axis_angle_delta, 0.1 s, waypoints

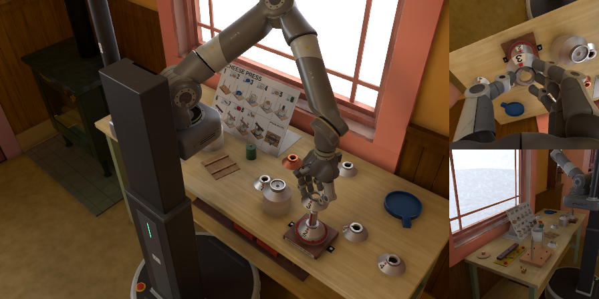R 204 -447 224, 2 5 -100, 37 93 5, 36, tips 0 -28 175, 30 23 177, 0 31 179, -30 22 177. Base. Camera -654 -915 1219, 54 55 -64, 68 -73 -5

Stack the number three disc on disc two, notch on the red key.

position: 0.1 0.0 -1.3; rotation: -0.97 -0.08 0.23 0.6; gripper: 2.2; thumb: 0.0 0.7 -0.2; index: 0.0 0.0 0.0; middle: 0.0 -1.2 -0.3; ring: 0.0 0.1 0.0
base: 0.0 0.0 0.0
